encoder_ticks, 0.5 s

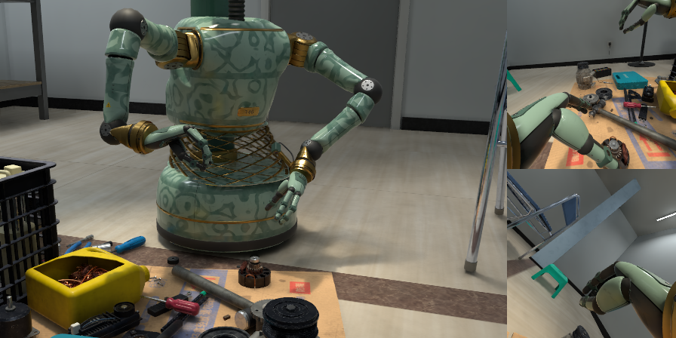R joints 115 39 -17 95 -80 84 13, 438 -259 328, 59 45 -67, 54 40 74, 4, tips 13 31 104, 18 48 105, 3 48 105. L joints 66 27 52 104 -30 37 -22, 321 -34 165, -11 -63 -77, -96 26 -7, 81, tips 13 10 103, 18 -89 104, 3 -89 105. Torso joints 86. Camera 1367 -653 568, -85 46 -24, 47 88 1
3352,2490,1851,3134,1136,3000,2200,4,13,31,104,18,48,105,3,48,105,2799,2350,2637,3231,1703,2470,1801,81,13,10,103,18,-89,104,3,-89,105,86

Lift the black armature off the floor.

3373,2486,1841,3145,1134,2996,2205,4,13,31,105,18,47,106,3,48,105,2814,2353,2633,3246,1716,2475,1795,81,13,10,103,18,-89,104,3,-89,105,35
